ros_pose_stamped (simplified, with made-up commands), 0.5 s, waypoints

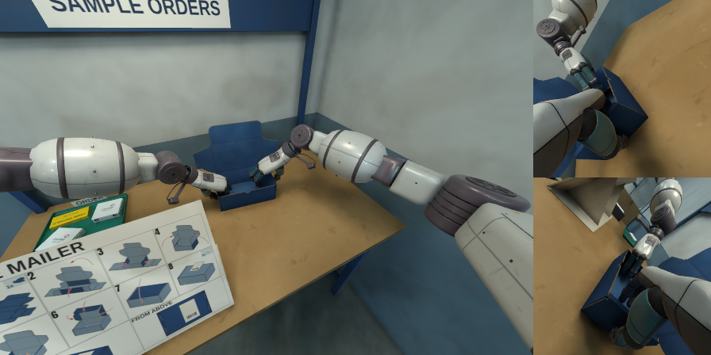R 811 36 57, 27 16 -95, -34 94 7, 54, tips 21 21 153, 30 95 155, 6 95 154. L 738 234 25, 33 10 -94, -30 95 0, 3, tips 21 -49 152, 30 -73 152, 6 -72 153. Base. Head 3 40. Camera 224 5 567, 77 4 -64, 5 -100 0
right_pose: {position: {x: 0.8114, y: 0.0355, z: 0.0571}, orientation: {x: -0.164, y: 0.974, z: 0.060, w: 0.147}}
right_gripper: {position: 0.0538}
right_thumb: {thumb_x: 0.0215, thumb_y: 0.0208, thumb_z: 0.1532}
right_index: {index_x: 0.0303, index_y: 0.0946, index_z: 0.1548}
right_middle: {middle_x: 0.0058, middle_y: 0.0953, middle_z: 0.1543}
left_pose: {position: {x: 0.7377, y: 0.2341, z: 0.0246}, orientation: {x: -0.149, y: 0.973, z: 0.025, w: 0.176}}
left_gripper: {position: 0.0030}
left_thumb: {thumb_x: 0.0215, thumb_y: -0.0490, thumb_z: 0.1518}
left_index: {index_x: 0.0298, index_y: -0.0727, index_z: 0.1524}
left_middle: {middle_x: 0.0060, middle_y: -0.0722, middle_z: 0.1529}
base: {forward: 0.0000, left: 0.0000, turn_left: 0.000}
head: {pan: 0.051, tilt: 0.698}

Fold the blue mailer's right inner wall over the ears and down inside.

right_pose: {position: {x: 0.8127, y: 0.0337, z: 0.0492}, orientation: {x: -0.169, y: 0.976, z: 0.045, w: 0.132}}
right_gripper: {position: 0.0485}
right_thumb: {thumb_x: 0.0215, thumb_y: 0.0248, thumb_z: 0.1532}
right_index: {index_x: 0.0305, index_y: 0.0937, index_z: 0.1548}
right_middle: {middle_x: 0.0058, middle_y: 0.0913, middle_z: 0.1543}
left_pose: {position: {x: 0.7375, y: 0.2339, z: 0.0177}, orientation: {x: -0.148, y: 0.973, z: 0.028, w: 0.173}}
left_gripper: {position: 0.0000}
left_thumb: {thumb_x: 0.0243, thumb_y: -0.0762, thumb_z: 0.1397}
left_index: {index_x: 0.0288, index_y: -0.0596, index_z: 0.1474}
left_middle: {middle_x: 0.0065, middle_y: -0.0644, middle_z: 0.1499}
